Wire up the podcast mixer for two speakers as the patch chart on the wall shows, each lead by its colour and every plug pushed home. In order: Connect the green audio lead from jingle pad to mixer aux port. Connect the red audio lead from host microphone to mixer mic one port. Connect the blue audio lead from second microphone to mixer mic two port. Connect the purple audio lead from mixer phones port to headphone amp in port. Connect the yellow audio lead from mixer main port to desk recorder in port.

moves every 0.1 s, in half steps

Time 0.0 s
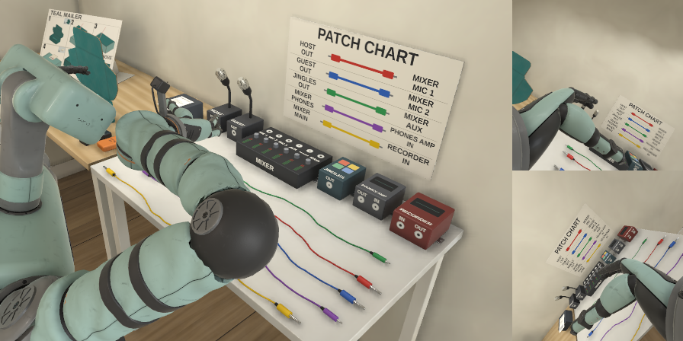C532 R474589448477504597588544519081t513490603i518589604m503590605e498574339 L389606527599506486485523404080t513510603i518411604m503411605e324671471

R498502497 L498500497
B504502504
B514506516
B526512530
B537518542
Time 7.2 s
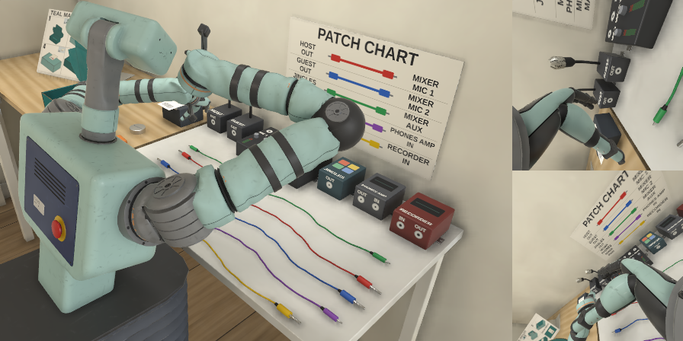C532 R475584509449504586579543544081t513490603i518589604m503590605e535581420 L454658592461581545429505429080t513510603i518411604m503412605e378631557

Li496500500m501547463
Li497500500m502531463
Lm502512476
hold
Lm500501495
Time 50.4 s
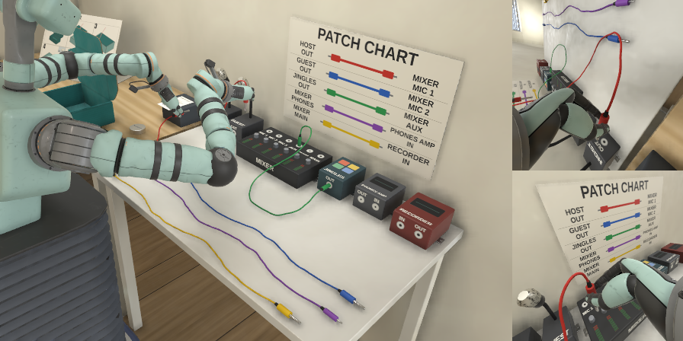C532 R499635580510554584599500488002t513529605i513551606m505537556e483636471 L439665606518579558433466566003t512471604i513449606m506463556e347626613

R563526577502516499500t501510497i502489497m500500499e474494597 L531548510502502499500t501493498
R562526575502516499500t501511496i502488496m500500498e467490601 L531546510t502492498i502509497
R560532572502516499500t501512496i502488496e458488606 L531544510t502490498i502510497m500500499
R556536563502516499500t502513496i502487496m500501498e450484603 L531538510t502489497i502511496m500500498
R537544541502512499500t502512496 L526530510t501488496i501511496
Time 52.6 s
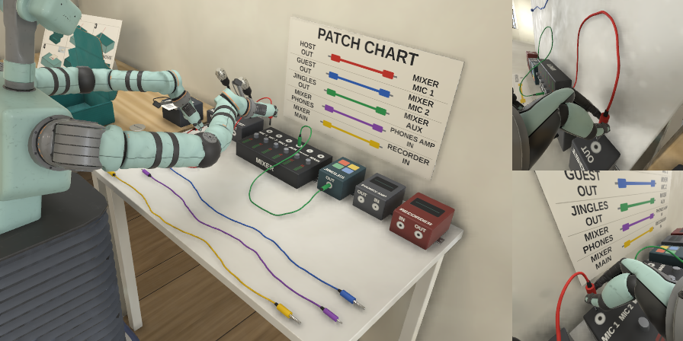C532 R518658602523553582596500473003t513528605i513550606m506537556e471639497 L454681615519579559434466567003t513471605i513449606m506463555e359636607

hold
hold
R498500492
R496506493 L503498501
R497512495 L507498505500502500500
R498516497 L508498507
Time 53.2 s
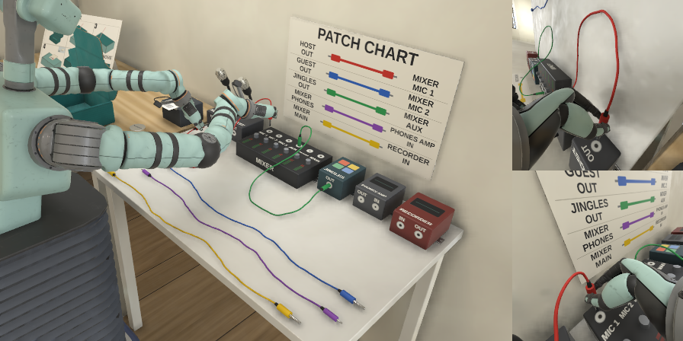C532 R518660603523553582596500473003t513528605i513550606m506537556e470640497 L455681616519579558434466567003t513471605i513449606m506463555e360636606

R497516495 L509498509
R494514494 L508498507501500502500
R496510493500502500500 L506498503
R497508495 L505498502
R497510495e483490530 L505498504
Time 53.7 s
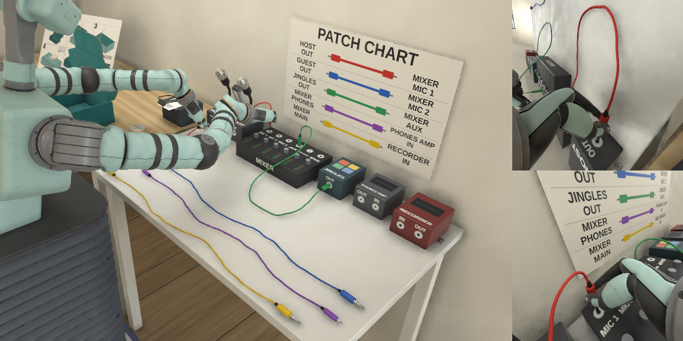C532 R518664603523553581596500473003t513528605i513550606m506537556e469641498 L457681619519579558435465568003t513471605i513449606m506463555e363636605

R496510493 L505496504
R498508492 L505496502
R496506493 L504496500
R496504493 L502498499
hold
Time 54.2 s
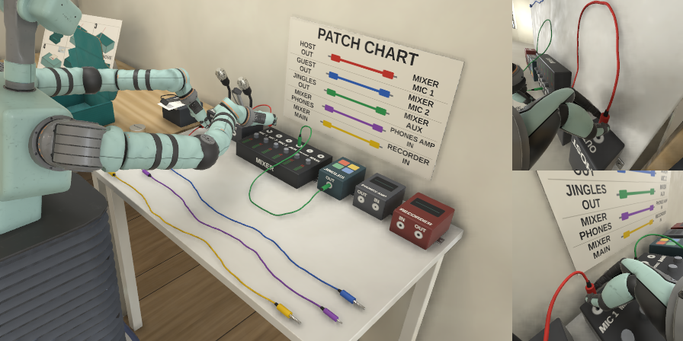C532 R518666603523553581596500472003t513528605i513550606m506537556e469641498 L459681621519579558435465568003t513471605i513449606m506463555e365635604

hold
hold
R498500492t500512496i502489496 L500496496t501489496i502511496m500500501
R498502492t501518494i503483494 L501496497t502483494i503517494
R496506493t502521492i504480492m500500499 L503496501t502480492i504520492m500500499
R496510493m500500498 L505498502
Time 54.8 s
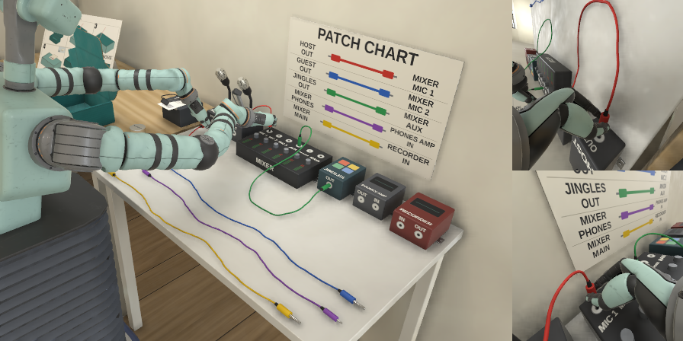C532 R518667603523553581596500472001t513530604i513550606m506537556e469642498 L460681621519579558435466568002t513470604i513450606m506463556e366635604

R499512494t502521491i504478491 L506498506t501479491i504522491m500500498
R500516496t502525488i505474488m500500498 L508500510t502475489i505525488
R499520498t502528486i506471485 L509500511t502472486i506529485m500500498
R499520498t503531483i506468482 L509500511t503469484i506532482
R500522496t503534480i507465479 L509498511t503466481i507535479
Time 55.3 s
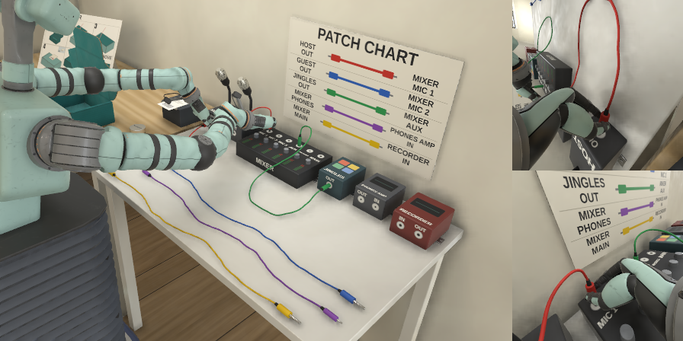C532 R518669603524552582596500472001t514530604i514550606m506537553e468643499 L461681624519579558435466568001t514470604i514450606m506462553e368635602

R501526497t504537477i508462475 L511500512t504464478i508537476
R502528499t503536478 L513502516t503464478
R502528499i508462474 L511502515
R503524498t503536478 L509502511i508538475
R504522500 L508502510
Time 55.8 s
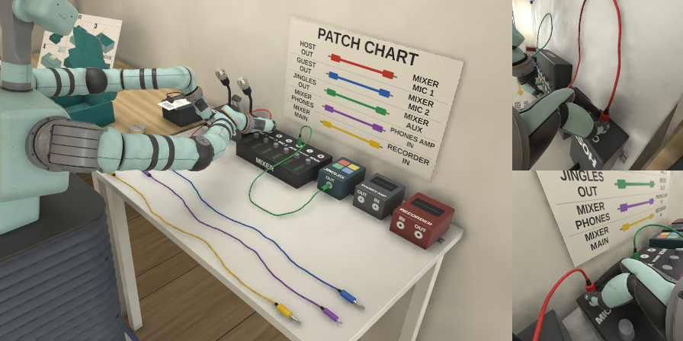C532 R518672603524552582596499473001t515530604i514549606m506537553e467644500 L463681626519579558435466568000t514469604i514450606m506463553e372635600

R502520499 L506500510
R499518498 L504498511
L506500510
R502516499e474504528 L505500509
R501508497e477504524 L501500502
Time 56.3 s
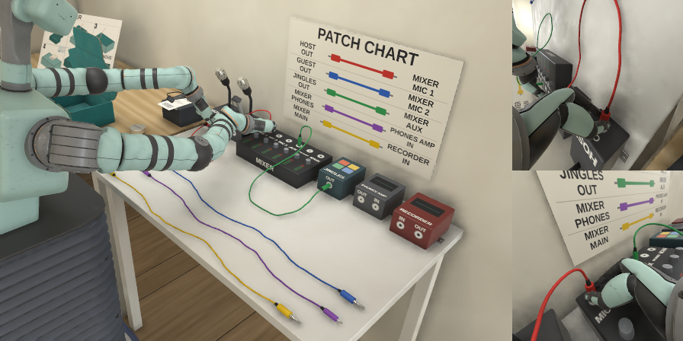C532 R518673603524552582596499473001t515530604i514549606m506537553e466645500 L464681626519579558435466568000t516469604i514449606m506463552e372634600

R499502494 L497500495
R497500495
hold
hold
R497500495t503529486i506470484 L498498497t503472486i506531484
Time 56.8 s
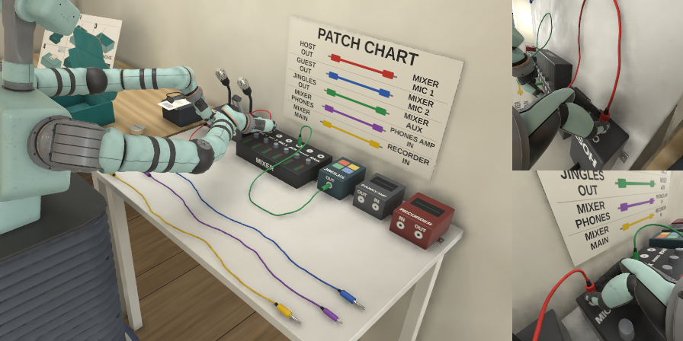C532 R518672603524553581596500472001t514530604i513549606m506537553e467645499 L463681625519579558435465568000t515469604i513450606m506463552e371635601

R497498495t501511496i502489496 L497496495t501490496i502511496
Rt500499500i500501500 Lt500501500i500499500
R495498491500498500500t500499500i500501500 L497494495t500501500i500499500
R493496479500492500500t501499500i500502500 L499482489t500501500i500498500
R492492465501484502500t501499500i500502500 L499468482t500502500i500499500
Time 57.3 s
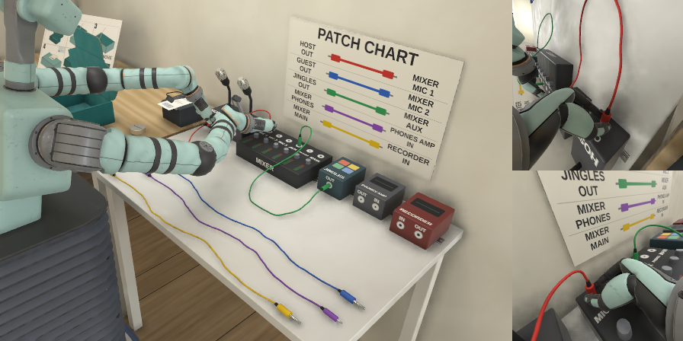C532 R517672602521553582597500475005t514527605i513552606m506537553e468646496 L464679625519579558435465568004t515471604i513447606m506463552e370634602

R491488459501482502500t500495499i500505499m500500501 L499462478t499505500i499496499m500500502
R490490457500482500500t499494500m500499504 L499462478t499507500m500501505
R491492459500482500500 L500464479t498505500
R490492462500482500500t499498500m500499506 L500466484m499500505
R493496474500488500500i499500500m500500505 L500478488
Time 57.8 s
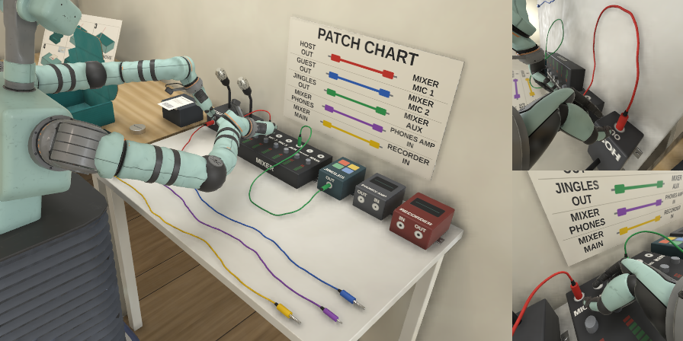C532 R515669592508553584600499491012t514522604i513557605m506536557e476647481 L464670621519579559435465567011t513477604i513443605m506464557e370629602

Rt499500500m500500505 L498492492m499499503
Rm500500502 Li500501500m500500502
Rm500500502 Lm500500502
R498498497 Lm500500502
Re494490526
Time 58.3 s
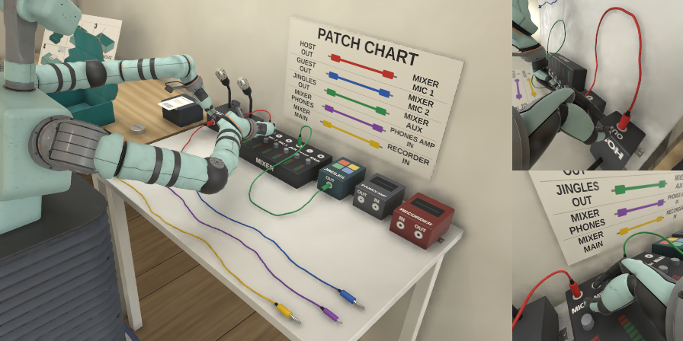C532 R514669591506553584600499493012t513522604i512557605m506536562e477647479 L464669620519579558435465567012t513478604i513443605m505463561e370629602

hold
Lm500500501
R497492486498498501500t500498500i500502500 L493494492499496498500t500503500i500498500
R494476469496494500500 L488486486501490497500
R488458450492490498500 L481474478501486497500t500502500
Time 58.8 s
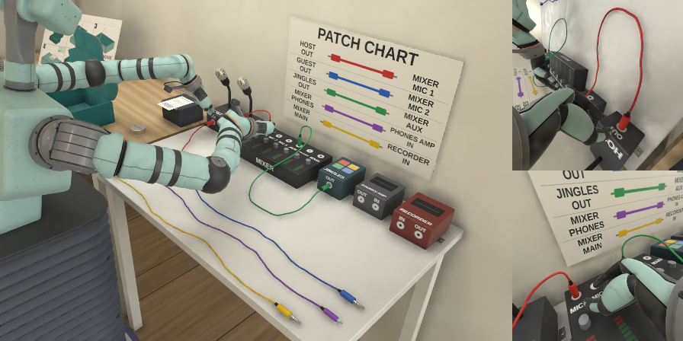C532 R514667588504555584600499495013t513521604i512558605m506536563e479645476 L463668619517579559432466565014t513479604i513442606m505463562e369629603

R484444431489486497500 L474466473502480495500
R482436423486482496500e525448447 L469464469501476493500
R481434421486482496500e523440446 L468464467499474494500
R484434422486482496500e516440447 L466466468500474496500
R486436421486482496500e511440450 L463470470500474496500
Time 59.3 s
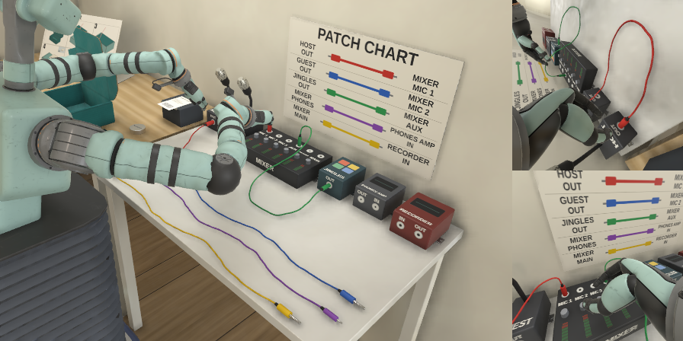C532 R509652571496563577600495509015t513520604i512559605m506536563e485631455 L456659613510578562419470550015t513480604i513441606m505463562e362624608

R484442417485482497500 L463476470499476494500
R485452412482482496500 L466484471499476494500
R488466417480484493500 L470490475500474496500e490492506
R492484431474488490500 L474494478500474496500
R495498438470490487500 L475496480500474496500
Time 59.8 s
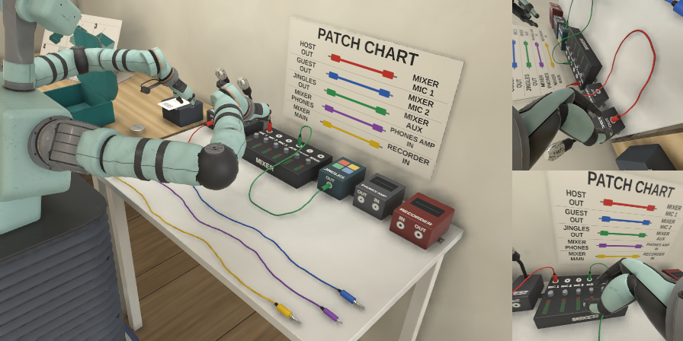C532 R505640548490578562596492525015t513520604i512559605m506536563e484614437 L445655606498577563407476526015t513480604i513441606m505463562e358620610

R497508442469490485500 L475498480500474496500
R496514440469492485500 L472498479502476495500
R496518440469494485500 L472500479501476493500
R496520440469492485500 L471502477499474494500
R498522439467492486500 L469502478500474496500
